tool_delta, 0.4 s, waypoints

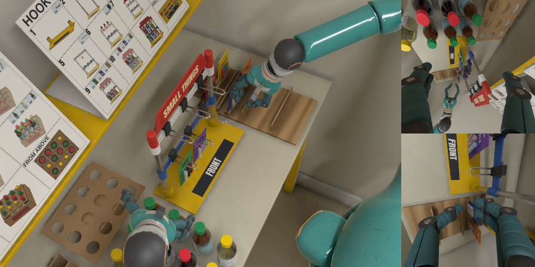R 60 1030 745, -41 90 12, -80 -42 43, 19, tips 0 -18 146, 12 17 147, -12 17 147. L -147 905 376, -6 76 64, -87 -35 34, 126, tips 0 75 145, 12 -74 147, -12 -74 147. Base. Camera 1208, -5 85 53, 100 6 0

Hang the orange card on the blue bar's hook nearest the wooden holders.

R357543518519498502501i500500500m500500500 L500500500 B500500500
